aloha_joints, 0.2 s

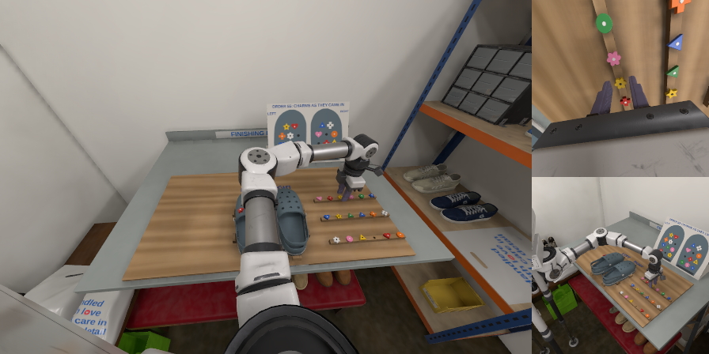R joints -30 97 95 85 83 86 14, 807 -116 48, 0 1 -100, -92 -38 0, 31. Torso joints 653. Base. Camera 250 26 572, 71 23 -66, 31 -95 0
[-0.532, 1.698, 1.664, 1.481, 1.440, 1.497, 0.238, 0.28, 0.653, 0.000, 0.000, 0.000]

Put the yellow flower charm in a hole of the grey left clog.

[-0.531, 1.691, 1.671, 1.480, 1.447, 1.489, 0.238, 0.28, 0.653, 0.000, 0.000, 0.000]
